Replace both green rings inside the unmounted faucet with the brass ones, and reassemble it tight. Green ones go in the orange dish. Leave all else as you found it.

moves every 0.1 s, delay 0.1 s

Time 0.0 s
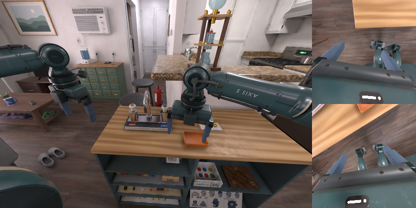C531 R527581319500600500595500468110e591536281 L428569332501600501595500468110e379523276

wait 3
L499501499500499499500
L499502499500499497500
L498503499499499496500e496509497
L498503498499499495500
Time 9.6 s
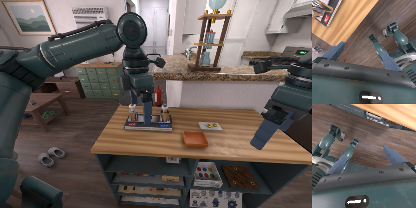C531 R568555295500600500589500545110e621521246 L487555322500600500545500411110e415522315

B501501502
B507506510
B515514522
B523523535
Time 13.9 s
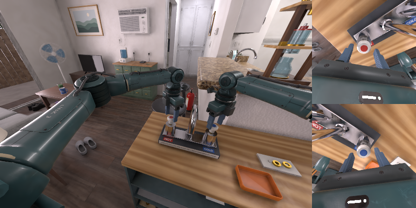C531 R568594345500600500590500544060e599538276 L520592360501600500544499410060e452538326

R500515500 L500515500
R500509500 L500509500
hold
hold
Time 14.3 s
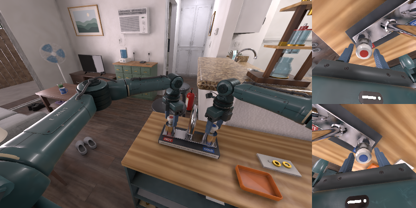C531 R568599345500600500590500544060e599541277 L520597360501600500544499410060e452542326

R500499500500500500460 L500499499500500500460
R500500500500500500460 L500499500500500500460
R500500500500500500460 L500500500500500500460
R500500500500500500460 L500500500500500500460
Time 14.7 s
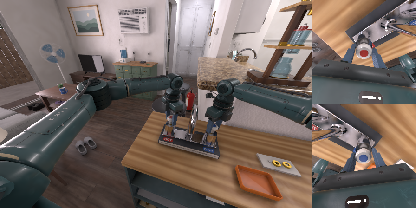C531 R568599345500600500590500544043e599541277 L520597360501600500544500410043e452542326

R500500500500500500490 L501500500500500500460
R500500500500500500490
R500500500500500500490
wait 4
L500487500e500490499
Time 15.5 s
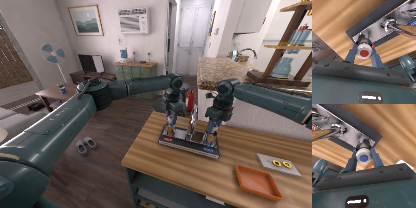C531 R568599345500600500590500544040e599541277 L520597360501600500544500410040e452542326

L501476500
L501470500
R500498500 L500480499
R500487500
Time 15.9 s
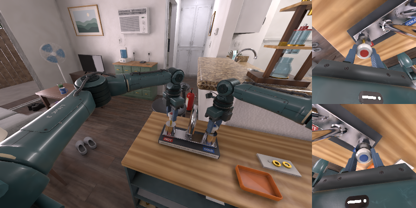C531 R568599345500600500590500544040e599541277 L520590360502600500544500410040e453538326

R500476500 L500498501
R500470500
R500483499 L500499499
R500494500
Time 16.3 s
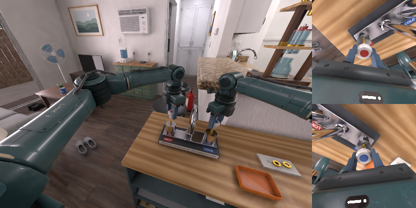C531 R568592345500600500590500544040e599538277 L520588361501600500544500410040e453537326

hold
hold
hold
R500499500
R503500499 L497500498
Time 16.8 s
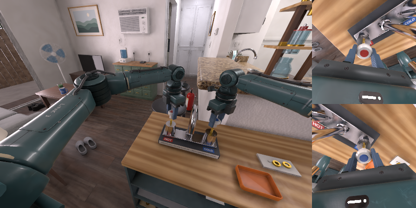C531 R568590345500600500590500544040e599537276 L520588360501600500544500410040e453537326

R517505494 L484505489
R532513487e524505482 L470511480
R540521484500500501500e528506478 L463520474
R539526484e526511478 L463526473
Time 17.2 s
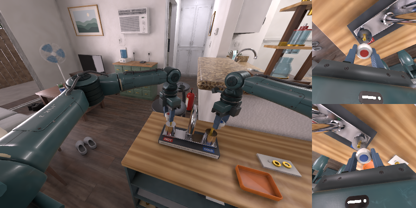C531 R575593342500600500590500544040e604538273 L514591356501600501544500410040e444538326

R539530484e523515480 L464531474
R538532485e521516479 L464532475
R537533485e518514480 L465532476
R536534486 L466534476
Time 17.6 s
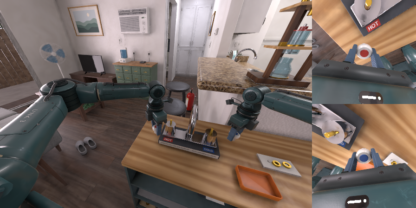C531 R591605336499600500590501545040e614544264 L499603345502600500544500410040e426543324

R533536487 L469537478
R528537489 L474537481e478512490
R517532494 L484532489
R507523498 L494523496
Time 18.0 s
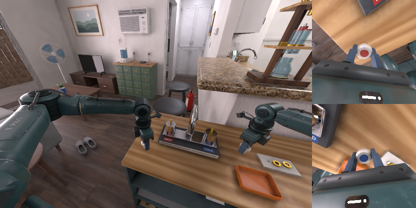C531 R605619330499600500589501545040e619550258 L486617336502600500544499410040e413548319

R501514500 L499515500
R499509500 L500509500
R499504501 L500504500
hold
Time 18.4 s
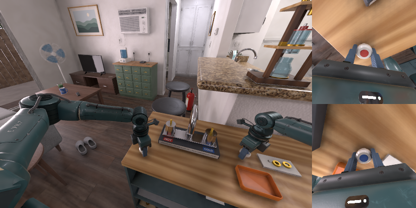C531 R606626329499600500589501545040e619554258 L485625335502600500544499410040e413551319

R500502500500500500500
L500502500500500501500
hold
hold
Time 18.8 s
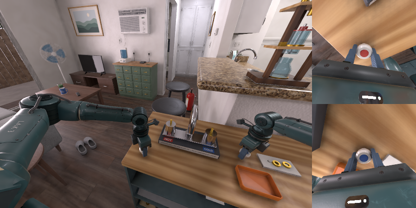C531 R606626329500600500589500545040e619554258 L485625335501600500544500410040e413551319

R500500500 L500500500500500500500
hold
hold
hold
R500501500500500500514 L500500501500500500514
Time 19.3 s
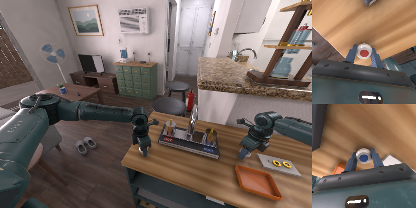C531 R606626329499600500589500545040e619554257 L485625335501600500544500410040e413551319

hold
hold
hold
R500499500
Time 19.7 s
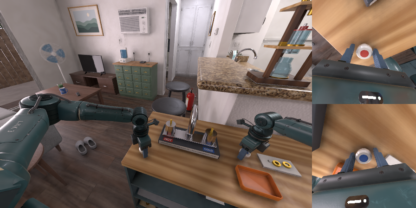C531 R606627329500600500589500545054e619554257 L485625335501600500544500410054e413551319

R500495500 L500495499
R499488501500500500518 L501489500500500500518
R495476502 L507478505
R489465504 L515469511
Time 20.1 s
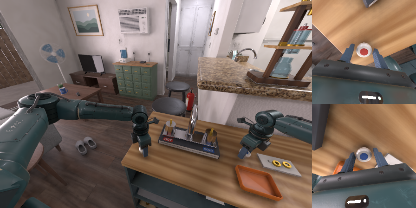C531 R606625329500600500589500545054e619553257 L485622335502600500544500410056e412550319

R481461507 L523465516
R474463510 L527466518
R469468513e487484516 L529469520
R466471513e485484517 L530472521
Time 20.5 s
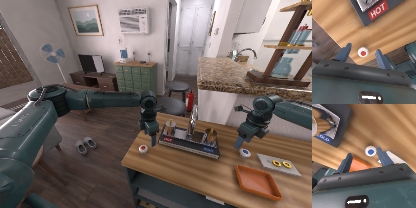C531 R599610332499600500590500545072e617547260 L493609341501600500544500410072e420546322

R464474514e482485519 L532474523
R463477515 L532476523
R461481516 L533478524500500500500
R460484516 L534481524e542490503
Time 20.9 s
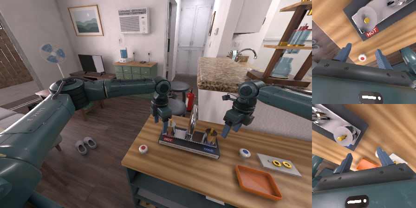C531 R582597339500600500590500544072e610541268 L508597352501600500544500410072e434541326

R464489514 L531487521e539492501
R471493511 L525492517
R483497507 L514497511
hold
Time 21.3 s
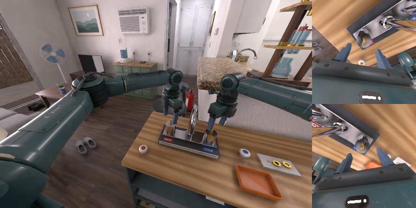C531 R569593345500600500590500544072e601539276 L519592360501600500544500410072e450538326

R499501500 L501500501
hold
R500501500 L500501500
R500508500 L500509500
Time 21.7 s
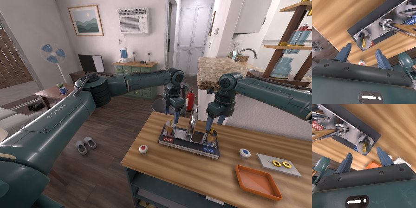C531 R568593345499600500590500544072e599539276 L520592360501600500544500410072e452538326

R500517500 L500518501
R500524500 L500524501
R501525500 L500524501
R500525500 L500525500
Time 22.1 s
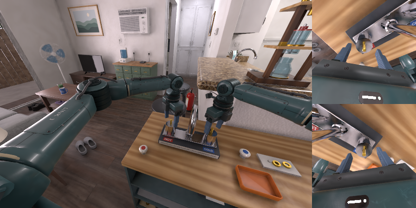C531 R568599345499600500590500544072e600542277 L520598360501600500544500410072e452542326

R500524500 L500525500
R500521500 L500522500
R500517500 L500517500
R500510500 L500509500e500502500
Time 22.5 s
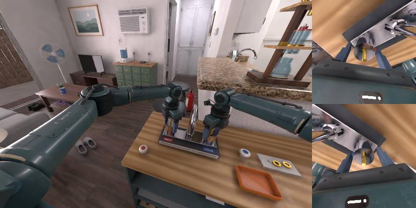C531 R568610345499600500590500545072e600547277 L520609360501600500544500410072e452547327

L500504500e499499500
Le500499499
R500500500500500500460e500497501 L500500500500500500460
R500499500500500500460 L500499500500500500460
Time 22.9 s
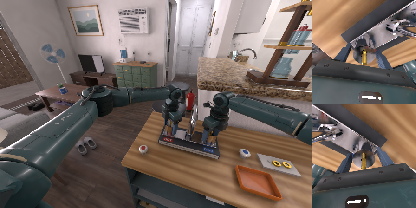C531 R568612345499600500590500545071e600549277 L520610361501600500544500410072e453547327

R500499500500500500460 L500499500500500500460
R500500500500500500460 L500500500500500500460
R500500500500500500490 L500501500500500500490
R500500500500500500490 L500501500500500500490
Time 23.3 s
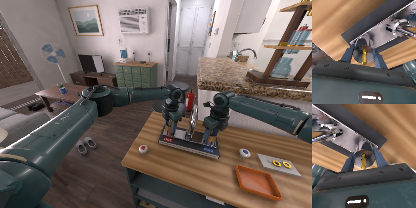C531 R568612345500600500590500545053e600548277 L520610361501600500544500410053e453547327

R500500500500500500490 L500501500500500500490
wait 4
R500481500 L500482500
R500463500 L500463500
R500451500500500500500 L500450500
R500452499 L500451499e502474498
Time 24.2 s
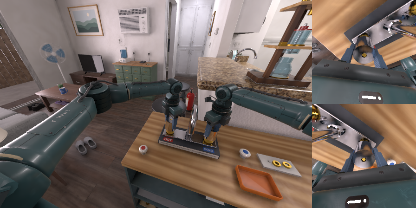C531 R568602345500600500590500545053e600544277 L520601361501600500544500410053e452544327

R500452500 L500452500499500500500
R499457497e497476498 L499457498
R497480484 L493480486
R495506470 L486506474
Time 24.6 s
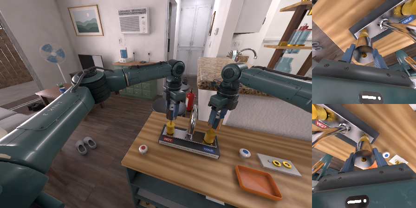C531 R568583344500600500590500544053e599535276 L520582360501600500544499410053e453535325

R494525463 L483525469
R494531463 L484531469
R494535464 L484534470500500500500e476512500
R495536465499500500500 L484535471e478512499
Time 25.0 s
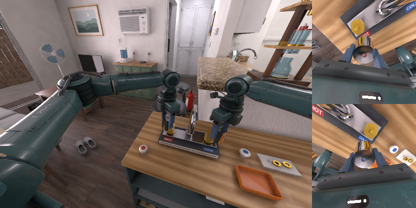C531 R565594329500600500590500544053e608538269 L513592347501600500544500410053e441538326

R495536467 L485536471e479512498
R495537468 L486537472
R495539471e511516489 L487538475
R496539475e507513493 L489538479
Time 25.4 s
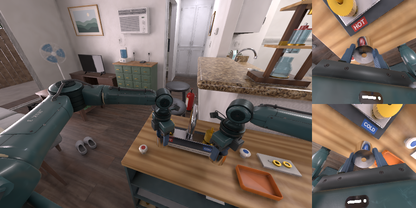C531 R563607317500600500590500545053e615544263 L507605337501600500544500410053e433542325

R497532485 L493532487
R499524494 L497525495
R500514500 L500514500
R500509501 L500509500
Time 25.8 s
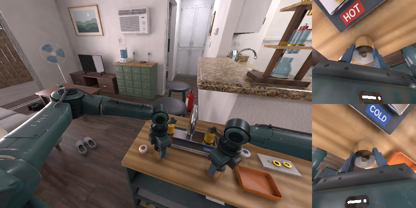C531 R562621310500600500589501545053e617550261 L504620331501600500544499410053e430549325

R500504501
hold
hold
R500500500
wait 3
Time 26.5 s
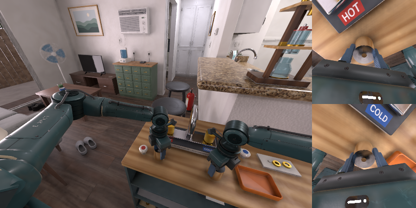C531 R562622310500600500589500545053e616551261 L504621331501600500544499410053e430550325

R500500501500500500514 L500502500500500500514
hold
hold
R500500500
R500495499 L500494500
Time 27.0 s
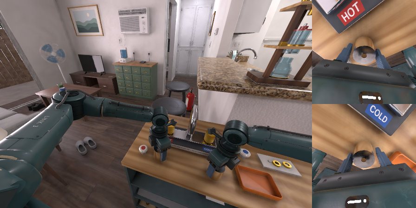C531 R562622310500600500589500545067e616551261 L504622331501600500544499410067e430550325

R500482499 L500481500
R501471500 L500469500
R501466500 L500464500
R501465506 L502465505
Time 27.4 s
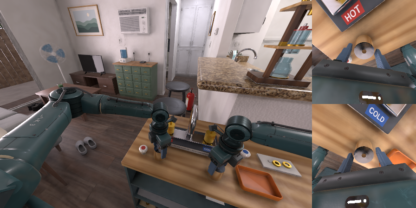C531 R562618310500600500589500545067e617548260 L504617331501600500544499410067e430547325

R503464520 L509465517
R505467534500500500493e487483515 L515467529500500500493e518483502
R507473544e481485520 L520472538
R508479549 L522478542
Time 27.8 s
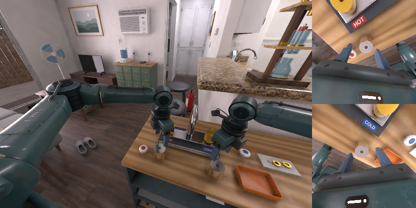C531 R563602318500600500590500545067e615542263 L508600337501600500544499410065e433541325

R508484552 L523484544
R508488549 L521489541500500500500
R507493539 L517493533
R505497526 L512497522
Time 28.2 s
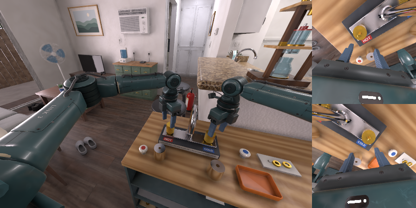C531 R567594338499600499590501544060e604539273 L517593354501600500544499410060e446539326

R502500512 L506500511
R501500504
R500500500
R500500500
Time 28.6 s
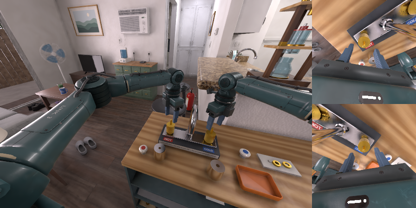C531 R568593345500600500590500544060e599539277 L520592360501600500544499410060e452539326

R500504500500504500500 L500504500500508500500
R500513500500513500500 L500513501500527500500e499505500
R500521500500521500500 L500521501500545500500e501509501
R500524500500524500500 L500524500500552500500e498511500
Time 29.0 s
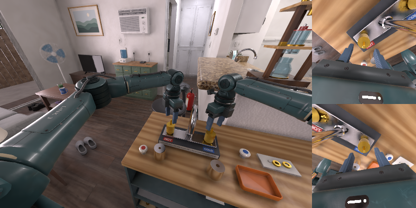C531 R568594345500600500591500541060e599540277 L520593360501600500536500407060e452540326

R500523500500525500500e500508501 L500523500500553499500e499513501
R500521500500525501500e500506501 L500521500501554499500e499510501
R500519500500525501500 L500519500501554500500
R500518500499525500500 L500517500501554500500
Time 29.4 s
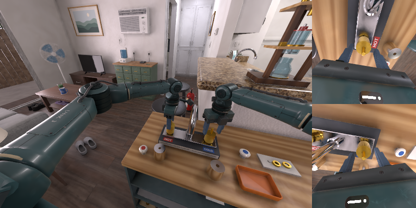C531 R568605345500600500600500503060e600544277 L520604361502600500456501410060e452545327

R500515501500525500500 L500515500500553500500
R499513500500525500500 L500513500500553500500
R500509500500525500500 L500510500500554500500e501503500
R500505500500524500500 L501504500500554499500
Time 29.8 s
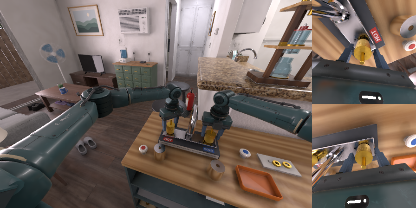C531 R568611345500600500594500467060e599547277 L520610361501600500406501466060e452549327

R500501500500524500500 L500500500500554499500
R500499500500525500500e500497500 L500499500500553500500
R500500500500521500460 L500500500501546500460
R500500500500512500460 L500500500500526500460
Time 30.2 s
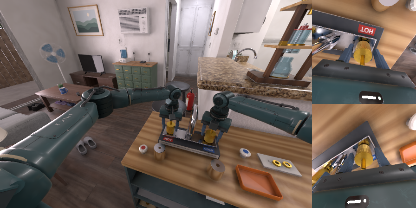C531 R568612345500600500577500436060e599548277 L520611361501600500409501541060e453549327

R500501500500504500460 L499501500500508500460
R500500500500500501460 L500500500500501500460
R501499500500499500490 L499500501500500500460
R501499500500500500490 L499500501500500500490
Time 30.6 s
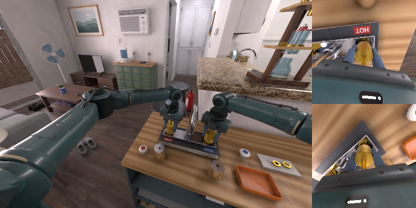C531 R568613345500600500570500428044e599548277 L520611360501600500421501561043e453550327

R501499500500500500490 L499500501500500500490
L499500501500500500490
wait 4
R500499500500476500500 L499500500500475500500
R500499500500451500500e500499500 L500500500500451500500e499498500
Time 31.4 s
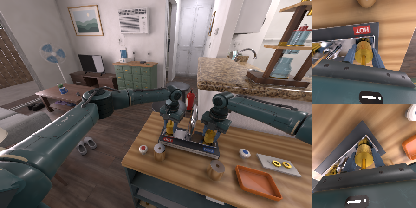C531 R568613345500600500571500430044e599548277 L520611360501600500420501560043e453550327

R500499500501438500500 L500500500499439500500
R500499500501438500500 L499500501499437500500
R500499500501438500500e502500500 L499500501500437500500e499499500
R500499500501438500500 L498500501499437500500
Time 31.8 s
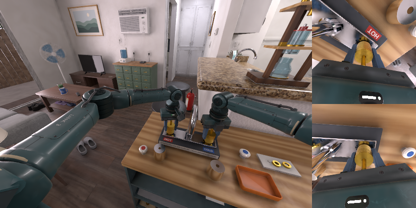C531 R568613345500600499600500508044e599548277 L521611360501600500402501480043e453550327

R500499500501439500500 L498500501499437500500
R501499500501439500500e502500499 L497500500499438500500e497498500
R501499500501439501500 L497500500499438500500
R501499500501439501500 L497500500499437500500
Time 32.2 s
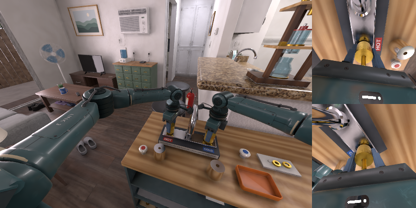C531 R568613345500600499557501582044e598548277 L521611360501600501453501412043e453549326

R501499500501439500500e502500499 L496500499499438500500e497498500
R501499500501439500500 L496500499499438500500e496497500
R501499500501438500500 L496500498499438500500e495497500
R501499501502439500500 L496500497499438500500e495498500
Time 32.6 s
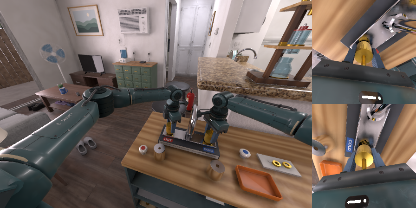C531 R568613345500600499474501597044e599549277 L521611361501600501538500407043e453548326

R501499501502439501500 L496500497499438500500
R501499501502439501500e502500499 L497500496499438500500
R501499501502438501500 L497500496499438500500
R500499501502442501500 L497500496499442500500
